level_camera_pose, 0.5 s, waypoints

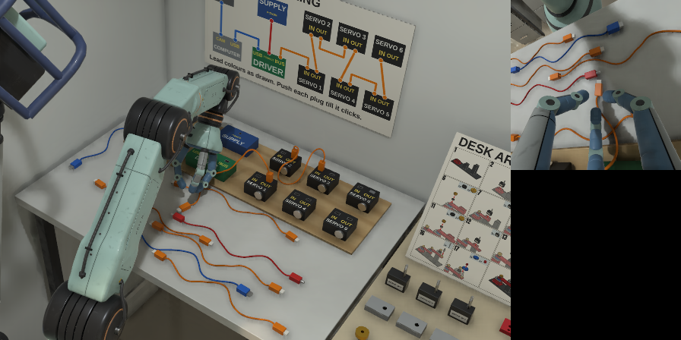R -93 1099 1257, -23 78 -58, -23 53 82, 24, tips 0 -21 147, 17 11 146, -17 10 146. Base. Camera 1152, 3 64 77, 100 -5 0
R477775564477578442477553582024t500500500i500500500m500500500 B500500500

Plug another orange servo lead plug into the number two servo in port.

R477775564465573441522567571024t500500501
